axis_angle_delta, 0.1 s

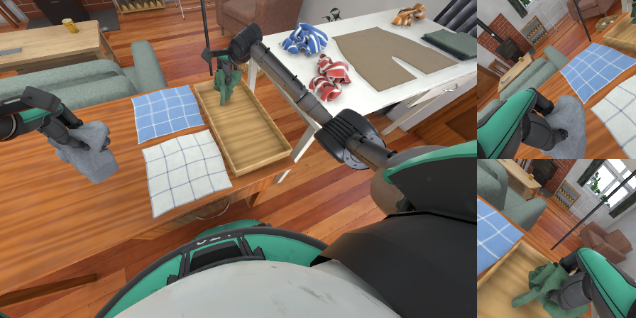R 668 -125 881, 11 1 -99, 98 17 11, 12, tips 15 31 125, 22 58 126, 5 57 126, -13 53 123, -28 52 110. L 423 271 952, 0 -1 -100, -100 -8 0, 10, tips 17 -30 125, 21 -55 126, 4 -54 126, -13 -49 122, -27 -49 109. Base. Head -15 55. Camera 121 -19 1276, 45 -15 -88, -26 -97 3

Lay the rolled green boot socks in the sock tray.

right position: -1.1 -0.2 -0.6; rotation: -0.20 0.98 -0.01 1.8; gripper: 0.0; thumb: 0.1 2.0 -0.7; index: -0.1 -1.2 -0.4; middle: 0.0 -0.6 -0.2; ring: 0.0 -0.2 -0.1; little: 0.0 0.1 0.0
left position: 0.0 0.0 0.0; gripper: 0.0; thumb: -0.1 -2.2 -0.7; index: -0.1 1.2 -0.4; middle: 0.1 0.7 -0.3; ring: 0.0 0.2 -0.1; little: 0.0 0.0 0.0
base: 0.0 0.0 0.0
